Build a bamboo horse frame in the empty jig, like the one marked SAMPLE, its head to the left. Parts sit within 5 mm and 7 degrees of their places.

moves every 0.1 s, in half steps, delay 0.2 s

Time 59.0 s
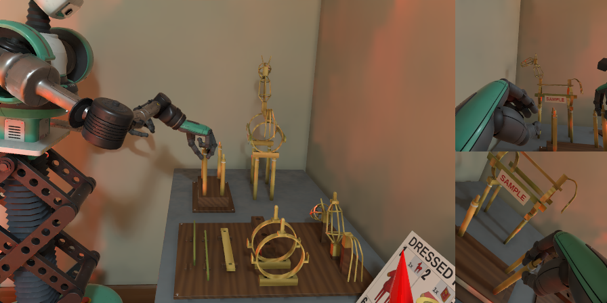C515 R483592560523597505594477524005t515536624i524557625m506556625r490542558l479539553e435549466 L428586613583535456447573458013t515467624i521439625m504439625r488438622l472437609e303563594

R500526500
R500524500
R500522500
R500518500
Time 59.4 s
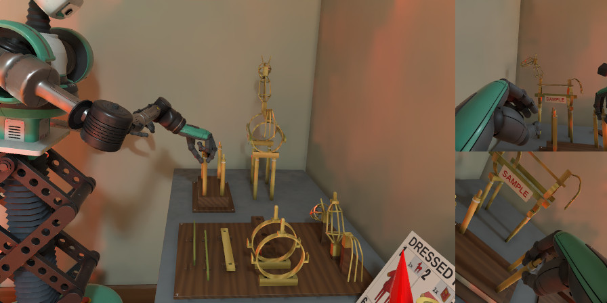C515 R483596560523597505594477524005t515536624i524557625m506556625r490542558l479539553e434550466 L428586613583535456447573458013t515467624i521439625m504439625r488438622l472437609e303563594

hold
R500502500
hold
hold
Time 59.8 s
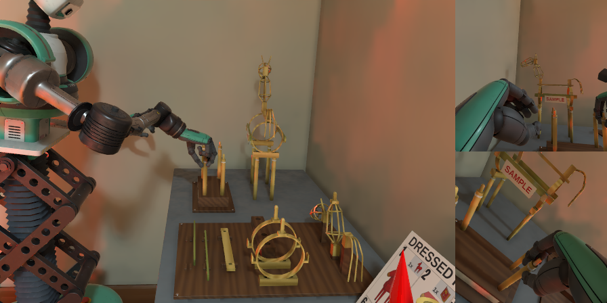C515 R483599560523597505594477524005t515536624i524557625m506556625r490542558l479539553e434552466 L428586613583535456447573458013t515467624i521439625m504439625r488438622l472437609e303563594

R500498500t500504499i499497499m500499499l500499500
Rt500499500i500499500m500499500l500500501
Ri500501500m500501500l500501500
R500496500t500499500i500502500m500502500l500501500
R500482500t500498500i500503500m500503500e506486498
R500466500t500497500i500503500m500503500
R500454500t500491500i500509500m500510500r500500502l500500502
R498448500t500489500i500511500m500513500r500500504l501499503
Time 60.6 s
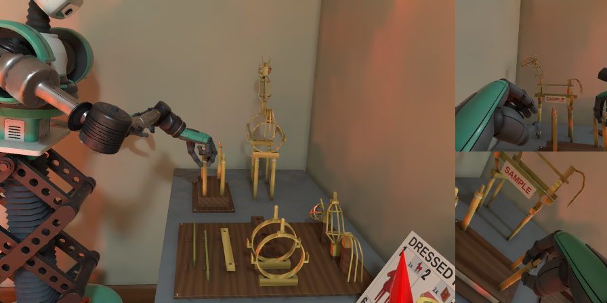C515 R483598560523597505594477524010t515534624i524560625m506558625r490542558l478540553e434551466 L428586613583535456447573458013t515467624i521439625m504439625r488438622l472437609e303563594

R498450500l501498503
R500458500r500500503l501499503
R500476500i499502500
R500490500r500500502
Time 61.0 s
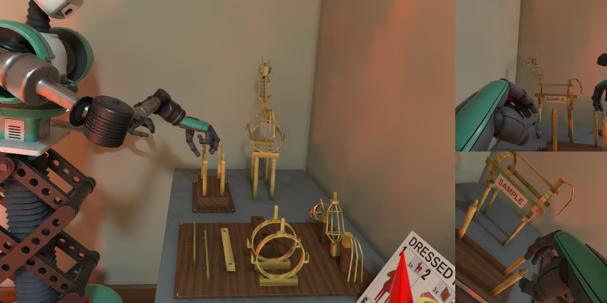C515 R483588560523597505594477524032t515523624i524570625m506571625r490542562l479538556e436547466 L428586613583535456447573458013t515467624i521439625m504439625r488438622l472437609e303563594

Rr500500502l500501501
hold
Rr500499501l500501501
Rt500500501r500499501
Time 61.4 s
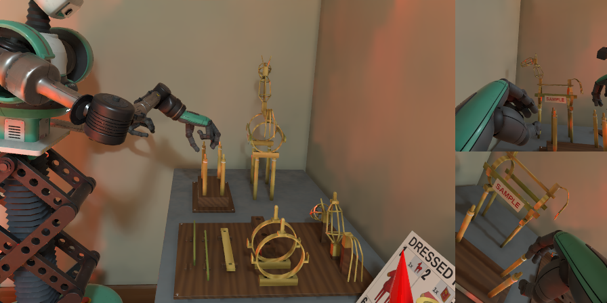C515 R483585559523597505594477524035t515522624i523572625m506572625r490542564l479539559e436546466 L428586613583535456447573458013t515467624i521439625m504439625r488438622l472437609e303563594

Rt500496501i500505501m500496498
Rt500486502i497516502m499484488
Rt500475500i496526500m499472468
Rt501474499i495525498m500478459
Rt500480497i494516496m501490466
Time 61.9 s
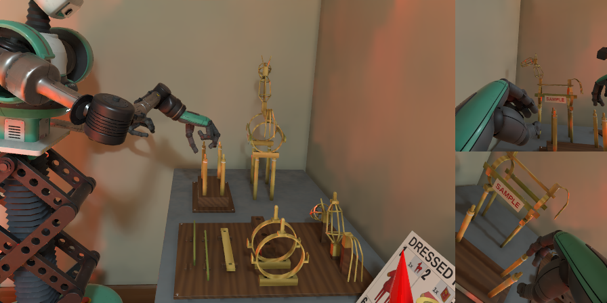C515 R483585559523597505594477524044t515512626i522584627m505560616r490541566l479539559e436546466 L428586613583535456447573458013t515467624i521439625m504439625r488438622l472437609e303563594

Rm501498485
Rt500496499m501499494
Rm500500497
Ri500501500
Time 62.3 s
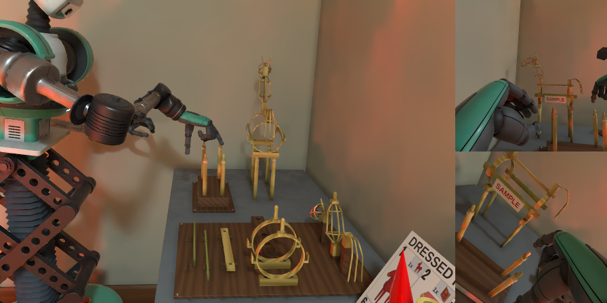C515 R483585559523597505594477524070t515489623i515605624m506543577r490541566l479539559e436546466 L428586613583535456447573458013t515467624i521439625m504439625r488438622l472437609e303563594

hold
hold
R510500481502502502500t500502501i500492502
R521498460t500507501i500485502e493490463
R533498434504502502500t500512501i500483501e486486443
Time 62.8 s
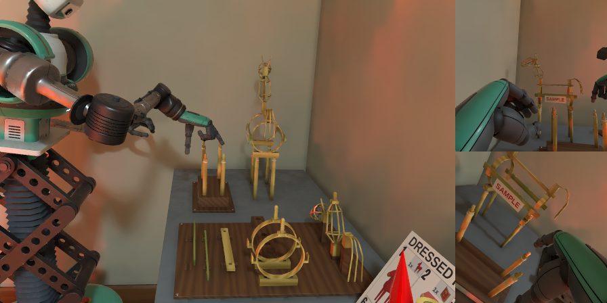C515 R483585559523597505594477524071t515488623i515606623m506543574r490541566l479539559e436546466 L428586613583535456447573458013t515467624i521439625m504439625r488438622l472437609e303563594

R540498421506504502500t500513501i500487500e479486434
R545500409508504503500i500488500e472486428
R548498403508504503500i500487500e467482429
R550498402508504503500t500503498i500488500
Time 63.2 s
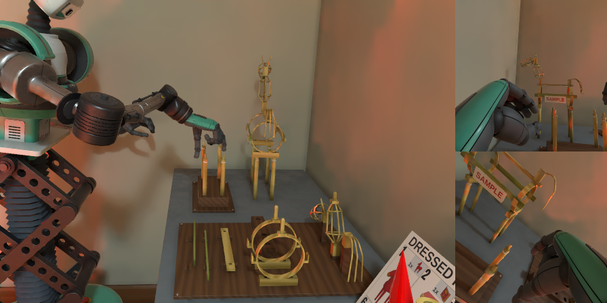C515 R490585546521598507595478520047t515502627i515586625m506543574r490541566l479539559e433544456 L428586613583535456447573458013t515467624i521439625m504439625r488438622l472437609e303563594

R550498402506506504500t500508499i500489500
R550498402506506504500t500510500i500495500
R550498402508504503500t500512500i500496500
R550498402508504503500t500511500e469478457
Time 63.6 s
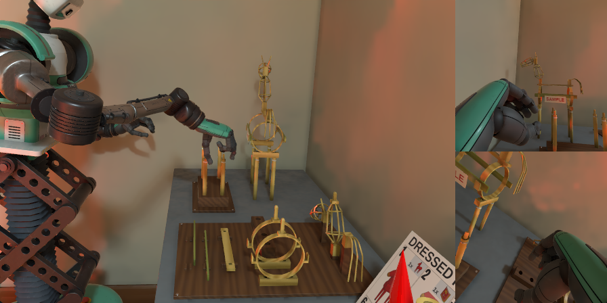C515 R500585526519598511597480516033t515509624i515571625m506543574r490541566l479539559e426541442 L428586613583535456447573458013t515467624i521439625m504439625r488438622l472437609e303563594

R550498402508504503500t500511500e475476466
R550496402508506503500t500501500i500496500
R550498402508506503500t500504499i500492498m500500498r500500499l500500499
R550500402506504502500t500503500i499500500m500501500r500500501l501500500
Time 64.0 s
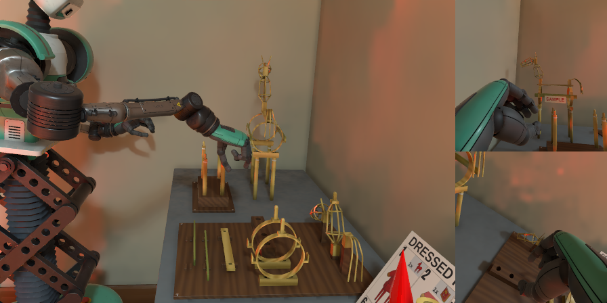C515 R511585506517597516597481513019t515522625i515569625m506543574r490541566l479539559e420537434 L428586613583535456447573458013t515467624i521439625m504439625r488438622l472437609e303563594

R550498402506504502500t500504500i500499500r500499500
R548498403508504503500t500500501i500504501m500500501r500500501l500500501
R548498403508506503500t500501500
R545498407506506502500
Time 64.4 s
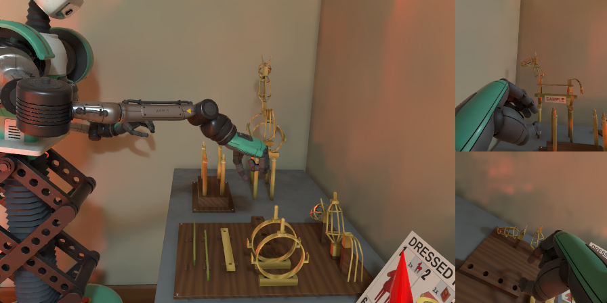C515 R521585486515597520598483508015t515525624i515566625m506544574r490540566l479539559e417535430 L428586613583535456447573458013t515467624i521439625m504439625r488438622l472437609e303563594

R543500417506504502500e513494509
R531510438504502502500
R519520461
R509518483500502500500
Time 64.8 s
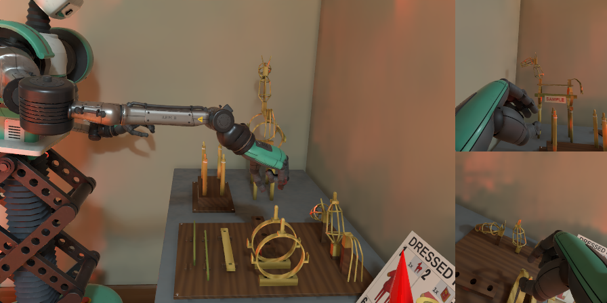C515 R530585468514596524599485504015t515525624i516568626m506543574r490540566l478539560e418534431 L428586613583535456447573458013t515467624i521439625m504439625r488438622l472437609e303563594

hold
hold
R498500502500500500500
R498502500
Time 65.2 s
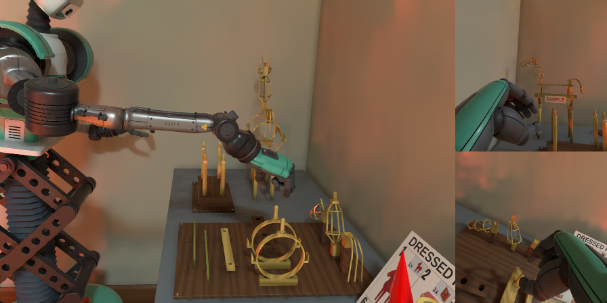C515 R532588465513596524599485504015t515525624i516568626m506543574r490540566l478539560e419535432 L428586613583535456447573458013t515467624i521439625m504439625r488438622l472437609e303563594

R500520500
R500540498
R500550500
R500546500
R500530500
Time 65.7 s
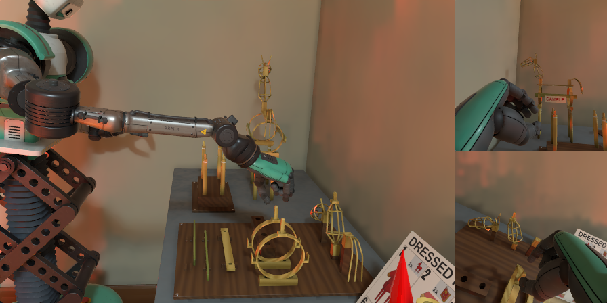C515 R532592465513596525599486504015t515525624i516568626m506543574r490540566l478539560e420536433 L428586613583535456447573458013t515467624i521439625m504439625r488438622l472437609e303563594

hold
hold
hold
hold
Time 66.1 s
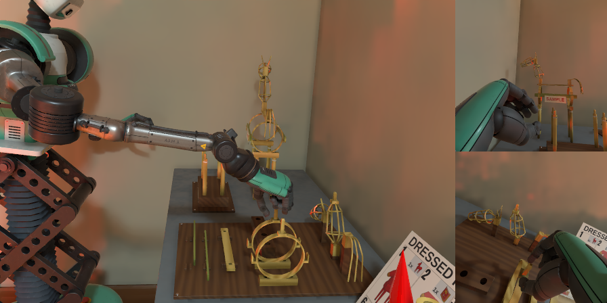C515 R532599465513596525599485504015t515525624i516568626m506543574r490540566l478539560e420539434 L428586613583535456447573458013t515467624i521439625m504439625r488438622l472437609e303563594

Rt500503500i500497500
Rt500505500i500495500
Ri500495500
Rt500504500i500494500
Rt499504500i500494500
Rt499504500i500494500
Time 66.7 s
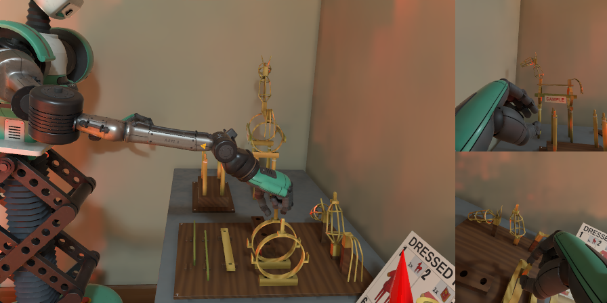C515 R532599465513596525599485504009t516529624i516564626m506543574r490540566l478539560e420539434 L428586613583535456447573458013t515467624i521439625m504439625r488438622l472437609e303563594

Rt500504500i501494500
Rt500504500i501494500
Rt500505500i501494499
Rt500503500i500498499
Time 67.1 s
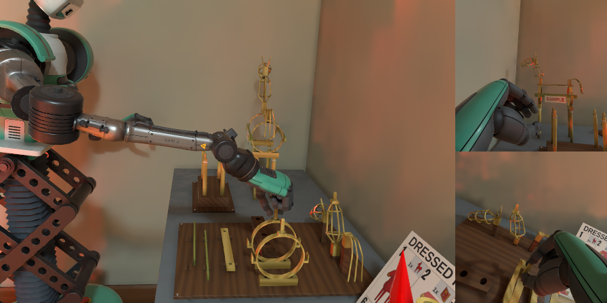C515 R532599465513596525599485504001t515534624i516557626m506543574r490540566l478539560e420539434 L428586613583535456447573458013t515467624i521439625m504439625r488438622l472437609e303563594

Rt501504498i501494498r500500499l501500499
Rt501508497i502490497m500500497r500500497l501500498
R500496500t501511496i502487495l501500497
R498484500m500500497r500500497
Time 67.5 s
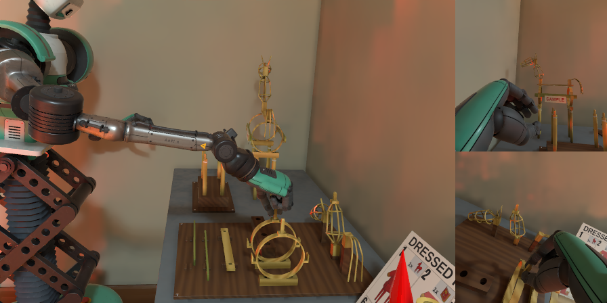C515 R532599465513596525599485504000t515536625i516555626m506543574r490540566l479539560e420539434 L428586613583535456447573458013t515467624i521439625m504439625r488438622l472437609e303563594

R500470500t501512496m500500497r500500497l500500497
R500462500i502489496m500500497r500500497
R500464500m500500497r500500497l500500498
R500476500m500500497r500500497l501501498
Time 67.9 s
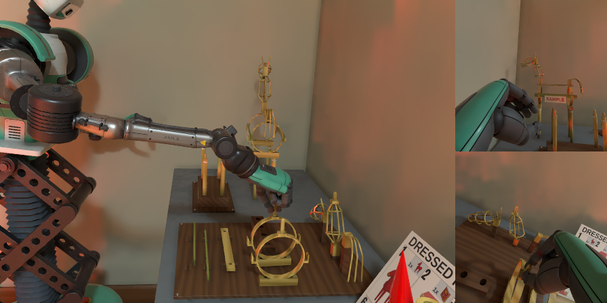C515 R531596465513596524599485504000t515536624i516553625m506543570r490540562l479539556e420538434 L428586613583535456447573458013t515467624i521439625m504439625r488438622l472437609e303563594

hold
Ri502488496m500500497r500501497l500501498
hold
Rm500500498l501499500
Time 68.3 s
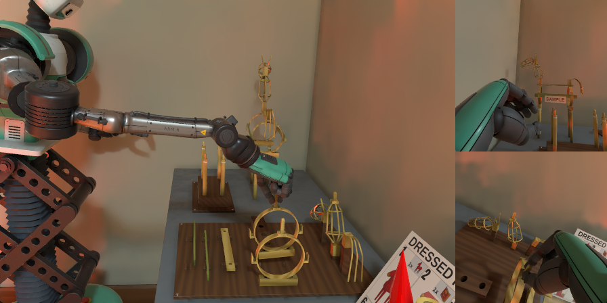C515 R532591465513596524599485504000t515537624i516554626m506543566r490540559l479540553e419536433 L428586613583535456447573458013t515467624i521439625m504439625r488438622l472437609e303563594

Rl501499501
hold
Rl501499501
hold
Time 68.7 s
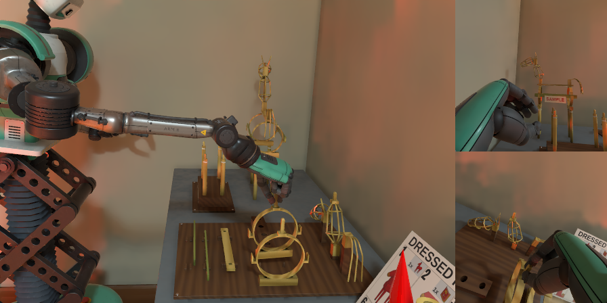C515 R532591465513596525599485504000t515537624i517553626m506544564r490541557l479540553e419536433 L428586613583535456447573458013t515467624i521439625m504439625r488438622l472437609e303563594

hold
hold
hold
hold
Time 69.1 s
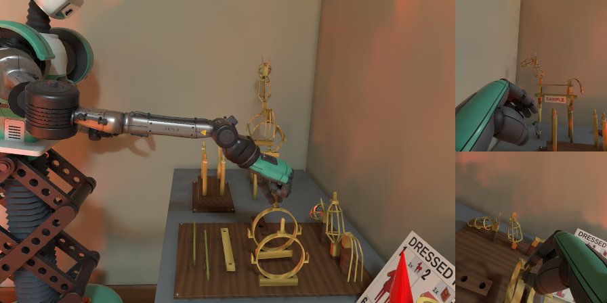C515 R532591465513596525599485504000t515537624i517553626m506543564r491541557l480539553e419536433 L428586613583535456447573458013t515467624i521439625m504439625r488438622l472437609e303563594

hold
R498476502
R496450506
R492424523
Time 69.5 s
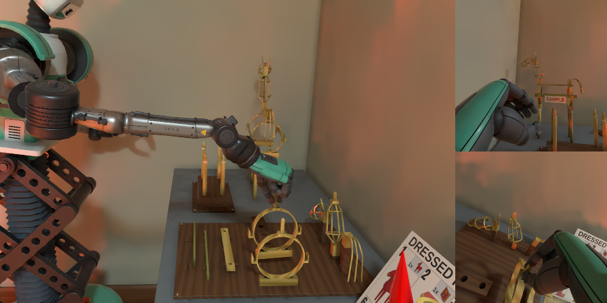C515 R532591465513596525599485504000t515537624i517553626m506543564r491541557l480539553e419536433 L428586613583535456447573458013t515467624i521439625m504439625r488438622l472437609e303563594

R484418545e499468490
R476426572e499470492
R471444592
R466460606502502502500
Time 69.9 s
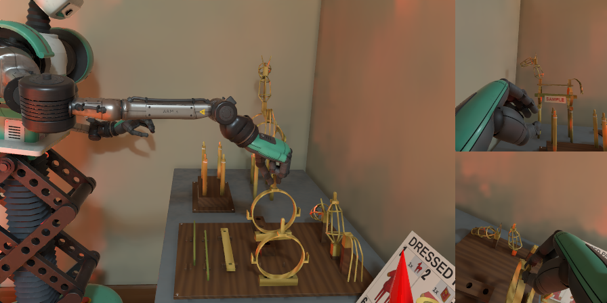C515 R530578469514596525599485504000t515537624i517553626m506543564r491541557l480539553e418532431 L428586613583535456447573458013t515467624i521439625m504439625r488438622l472437609e303563594

R465464610
R465466610500502502500
R465466610
R465466610500502502500e530492530
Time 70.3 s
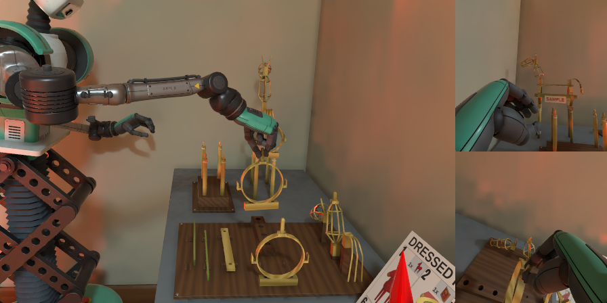C515 R524569489513596525599486502000t515537624i517553626m506543564r491541557l480539553e420529431 L428586613583535456447573458013t515467624i521439625m504439625r488438622l472437609e303563594

R465466610e535488537
R465466610e537488543
R465468610500502502500e540492551
R465466610e540488555
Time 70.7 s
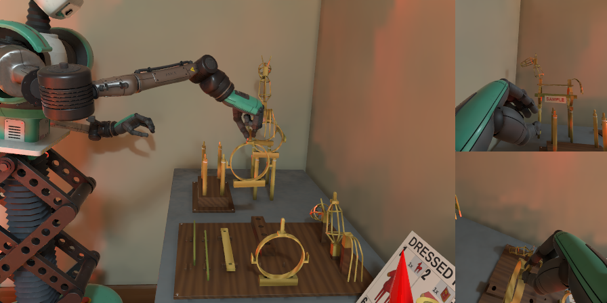C515 R516561512513596525599486501000t515537624i517553626m506543564r491541557l480539553e426528438 L428586613583535456447573458013t515467624i521439625m504439625r488438622l472437609e303563594

R463468609
R463466609500502500500
R463466609
R465466610
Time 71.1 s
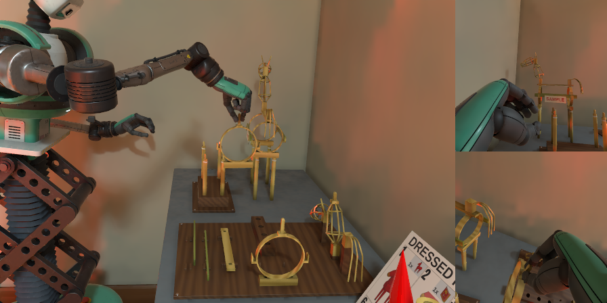C515 R509555534513596524599487500000t515537624i517553626m506543564r491541557l480539553e434526449 L428586613583535456447573458013t515467624i521439625m504439625r488438622l472437609e303563594

R465466610500502502500e529476587
R465466610e523472588
R463466609e519472596
R463466607500502500500e510476597
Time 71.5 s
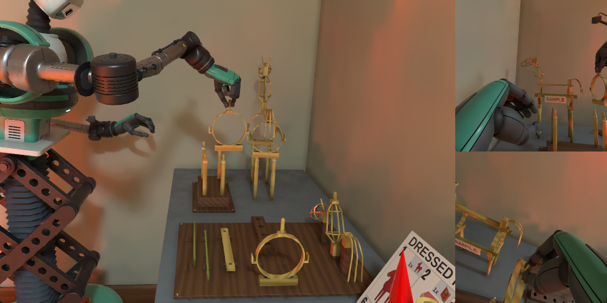C515 R502548556513596524599487498000t515537624i517553626m506543564r491541557l480539553e442523466 L428586613583535456447573458013t515467624i521439625m504439625r488438622l472437609e303563594

R463468607e504474601
R465466608e496472602
R464476605500502500500e488474599
R468492596e483468589
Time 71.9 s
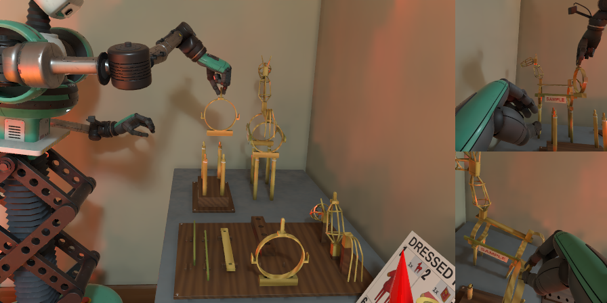C515 R495541579513596524599488497000t515537624i517553626m506543564r491541557l480539553e444517486 L428585613583535456447573458013t515467624i521439625m504439625r488438622l472437609e303563594

R473516582502502500500e482466573
R484536555e487474543
R490550531e492490519
R497552512
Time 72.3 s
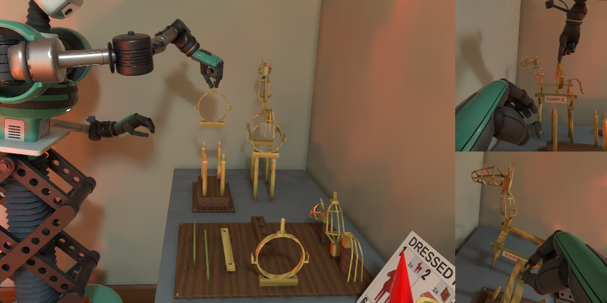C515 R488540599513596524599488496000t515537624i517553626m506543564r491541557l480539553e441511504 L428586613583535456447573458013t515467624i521439625m504439625r488438622l472437609e303563594

R500548502500500500500
R500534500
R500520500
R500510500
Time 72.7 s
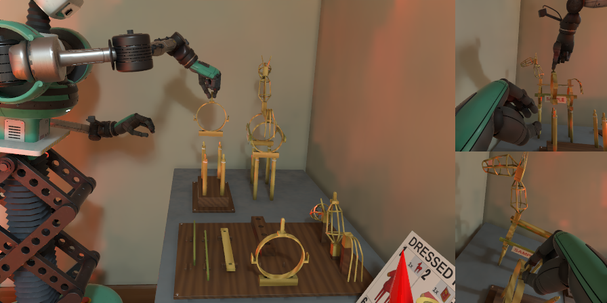C515 R487550603513596524599488496000t515537624i517553626m506543564r491541557l480539553e441511507 L428586613583535456447573458013t515467624i521439625m504439625r488438622l472437609e303563594

R500504498
hold
hold
R500500500
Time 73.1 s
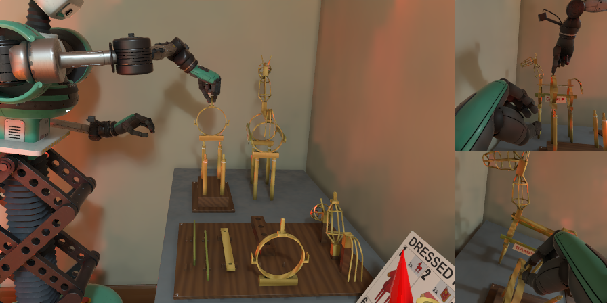C515 R487553603513596524599488496000t515537624i517553626m506543564r491541557l480539553e441513507 L428586613583535456447573458013t515467624i521439625m504439625r488438622l472437609e303563594

hold
hold
R504498496500502500500
R507498492
